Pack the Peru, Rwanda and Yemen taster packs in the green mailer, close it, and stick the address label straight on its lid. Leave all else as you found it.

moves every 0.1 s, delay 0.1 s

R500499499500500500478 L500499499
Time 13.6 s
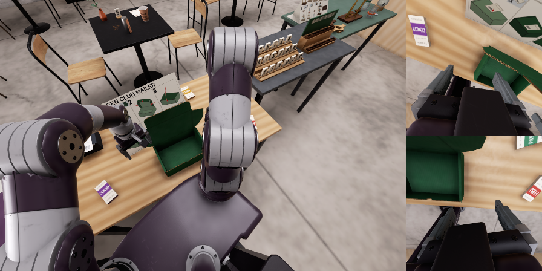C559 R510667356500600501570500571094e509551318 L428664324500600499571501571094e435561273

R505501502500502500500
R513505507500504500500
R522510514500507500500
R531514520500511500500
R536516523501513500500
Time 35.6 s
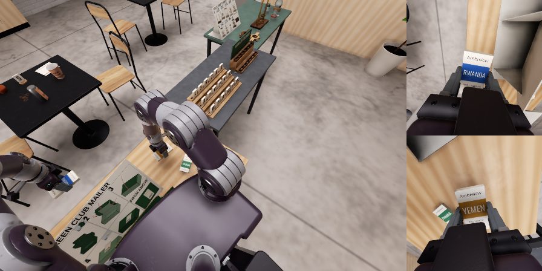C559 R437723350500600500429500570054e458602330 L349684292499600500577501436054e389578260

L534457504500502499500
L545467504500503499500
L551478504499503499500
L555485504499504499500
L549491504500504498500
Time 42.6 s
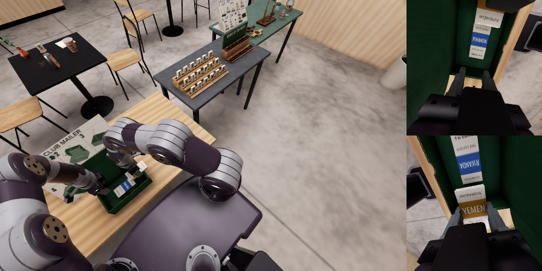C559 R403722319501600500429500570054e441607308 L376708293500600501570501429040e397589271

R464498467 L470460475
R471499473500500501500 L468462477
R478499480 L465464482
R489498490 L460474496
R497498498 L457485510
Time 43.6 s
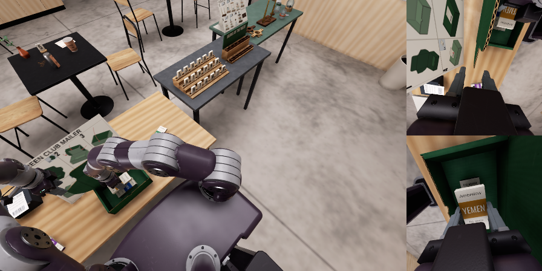C559 R387722304500600500429500570054e436615296 L344687288500600500570500429040e386583258

R502499499
hold
hold
R501499501 L501499501
L502499501
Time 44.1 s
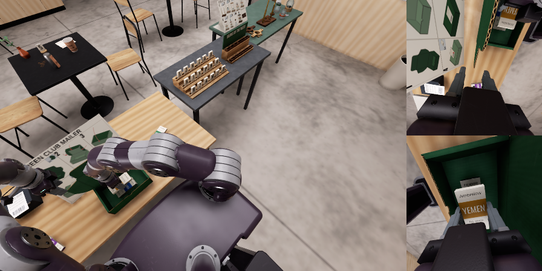C559 R387722304500600500429500570054e435615296 L344688288500600500570500429040e386583258

hold
hold
hold
R501511500
R501523499
R502528498
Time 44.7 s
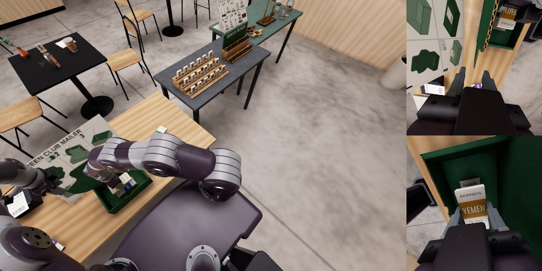C559 R386724305500600500429500570054e435617296 L344688289500600501570500429040e386583258

R501526499
R501519499
R501511500
R502505500
R501501500500500500518
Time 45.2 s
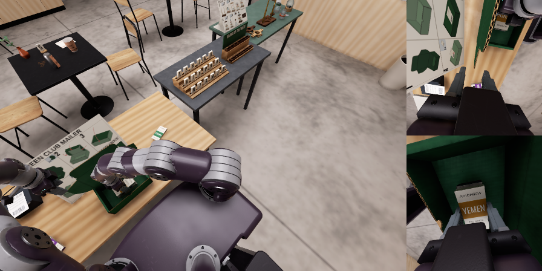C559 R387735304500600500429500570054e436629296 L344688289500600501570500429040e386583258

R501500500500500500500
hold
hold
R502497500
R504488502
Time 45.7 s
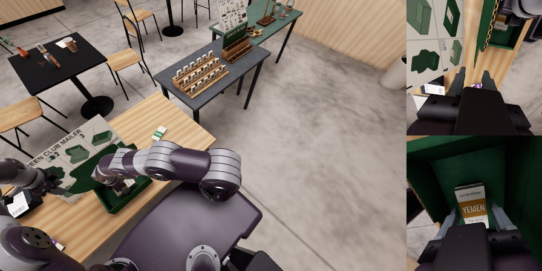C559 R386736304500600500429500570072e436630296 L344688289500600500570500429040e386583258

R506476505
R510464509
R515456514
R519453519
R521456523500500499468
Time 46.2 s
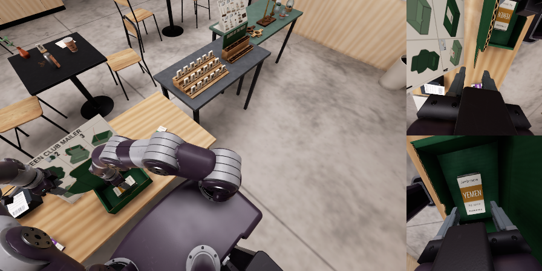C559 R390722308499600500429499570072e436613299 L344688289500600500570500429040e386583258

R523459526
R525461528
R526461529
R526461530
R523464532
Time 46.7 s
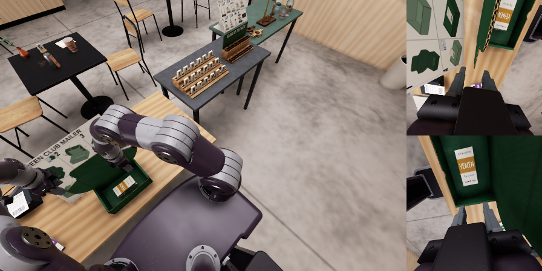C559 R402700322499600500429499570040e445589307 L344688289500600500570500429040e386583258

R517467536
R503476541
R490488542
R484498535
R484503524 L500499500
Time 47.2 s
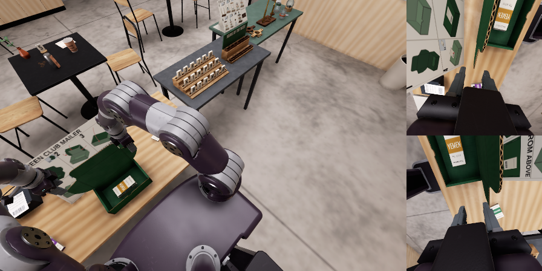C559 R405686342500600500429500570040e450582317 L344687289500600501570500429040e385583258

R491503512
hold
hold
hold
hold
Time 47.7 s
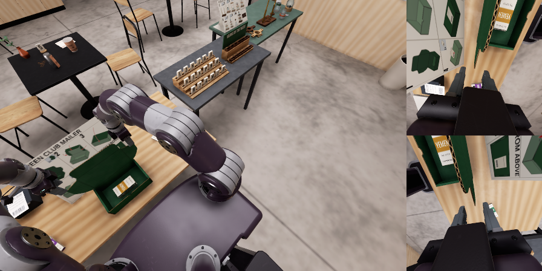C559 R401687348500600500429500570040e449587320 L344687289500600501570500429040e386583258

R500499500
R500504500 L501505500
R501514499 L502514499
R502521499 L502520498500499500500
R503522499 L502522499
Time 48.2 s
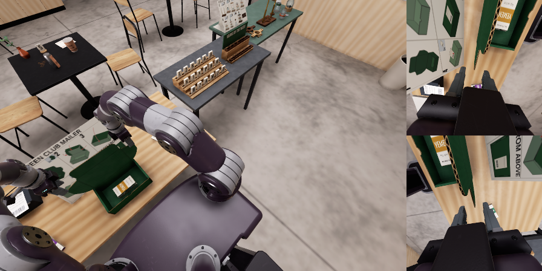C559 R401689349500600500429500570040e448590320 L344689289500600500570500429040e385585259

R502517500500500501466 L501517499500499500466
L502507499
R502501499
hold
R503499497500505500500 L503499498500495500500
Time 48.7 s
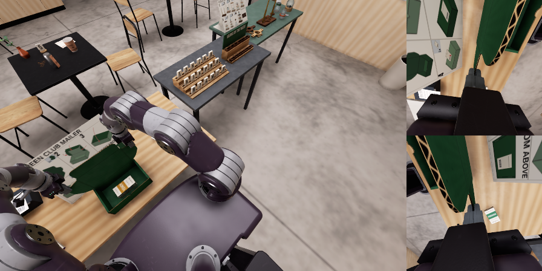C559 R401697348500600500429500570003e447595321 L344698288500600500571500430003e384590259

R506499494500515500500 L507499495500484500500
R508499490500525500500 L511499493500475500500
R509499486500531500500 L514499492500469500500
R508499483500536500500 L518499493500464500500
R507499481500539500500 L520499495500461500500
